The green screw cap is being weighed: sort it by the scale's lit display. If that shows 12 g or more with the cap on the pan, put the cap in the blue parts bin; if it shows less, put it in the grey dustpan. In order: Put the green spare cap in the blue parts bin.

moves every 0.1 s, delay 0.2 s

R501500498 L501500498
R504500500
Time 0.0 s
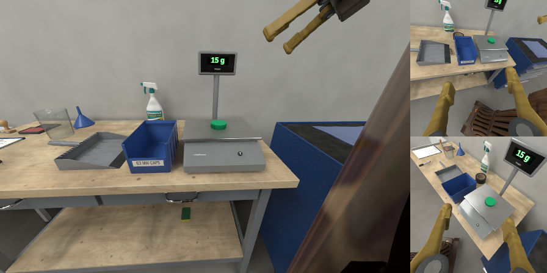C526 R541485344442563552573512567100e523405287 L440495271531553579591458493100e410427161

R505504504500500498500
R506511512499500495500e489510510
R508520522498501492500e491511516
R508529531498501489500e493513522
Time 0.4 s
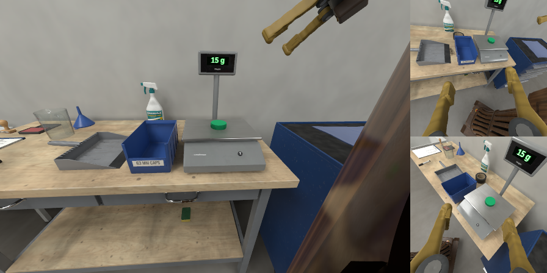C526 R541486345443564552573511567100e523406288 L440495271531553579590458493100e410427161

R508538539498502487500e495517528
R506546546498502485500e497520533
R502552552499503484500e500523537
R496556555499504485500e503525539
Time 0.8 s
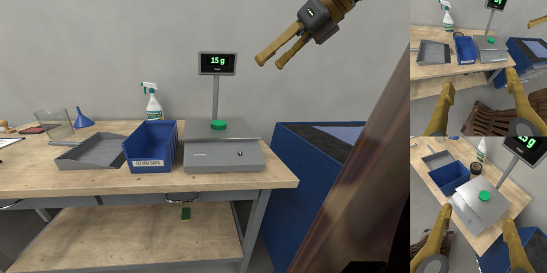C526 R543497357452572550575504566100e525408294 L440495271531553579590458493100e410427161

R489559555499506486500e505528541 L502499499
R482560552499509489500e508531541
R477558547498511491500e510533540
R472554539497514494500e513534538
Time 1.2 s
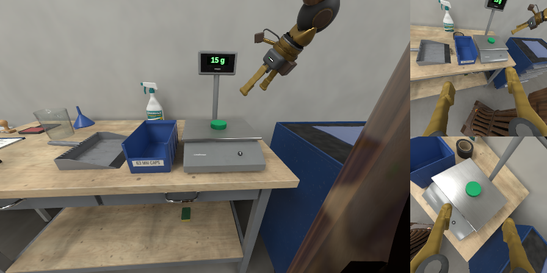C526 R541517376468580550577492563100e530414307 L440495271531553579590458493100e410427161

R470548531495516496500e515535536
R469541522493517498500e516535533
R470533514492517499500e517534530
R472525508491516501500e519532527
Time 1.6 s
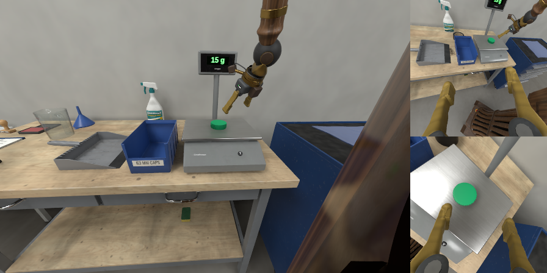C527 R531536390482585550586489550100e536423319 L440495271531553579590458493100e410427161

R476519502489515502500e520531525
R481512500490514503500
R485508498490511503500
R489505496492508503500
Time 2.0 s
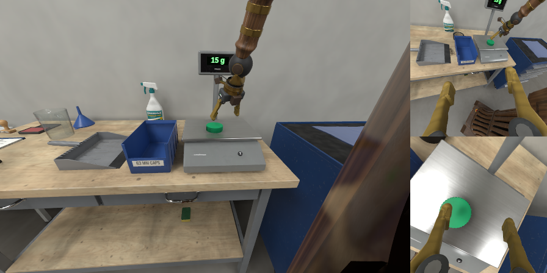C526 R521545394491590543594494533100e542431326 L440495271531553579590458493100e410427161

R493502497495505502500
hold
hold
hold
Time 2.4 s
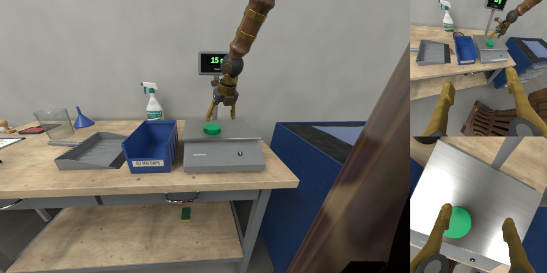C527 R517547394492593535597500524100e548435330 L440495271531553579590458493100e410427161

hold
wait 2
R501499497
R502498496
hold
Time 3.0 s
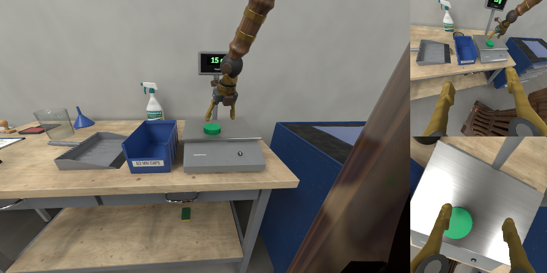C526 R517547394492593535597500524100e548436330 L440495271531553579590458493100e410427161

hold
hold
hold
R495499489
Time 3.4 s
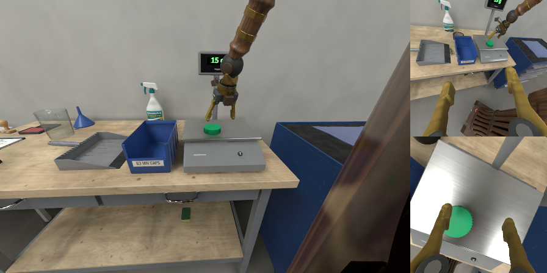C526 R517547393492593535597500524100e548435330 L440495271531553579590458493100e410427161

R489499479
R483500470
R482502468
R485511476
R489519487
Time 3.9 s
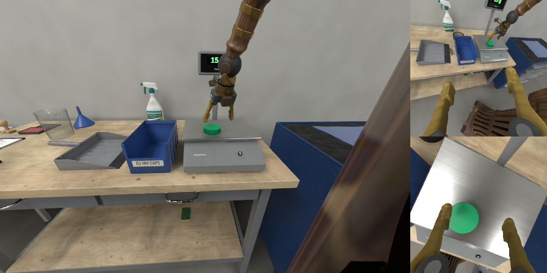C527 R514547388492593535597500524100e542432327 L440495271531553579591458493100e410427161

R494524497
R497521502
R499513502
hold
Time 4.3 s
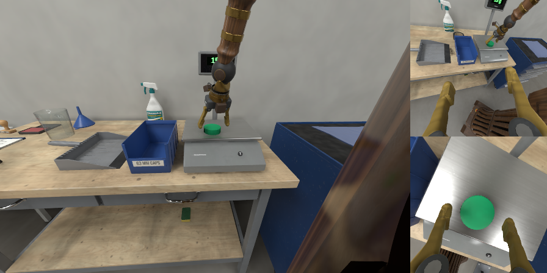C526 R509552383492593535597499524100e531434325 L440495271531553579591458493100e410427161

hold
R501499498500499500461
hold
hold
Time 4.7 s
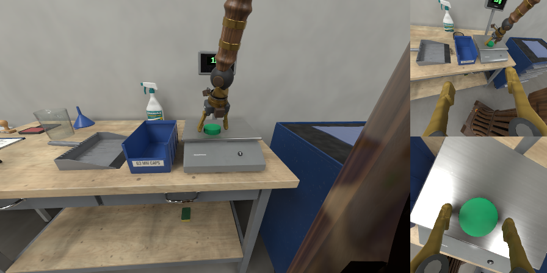C526 R509556384492593535597500524100e530437327 L440495271531553579590458493100e410427161

hold
hold
hold
hold
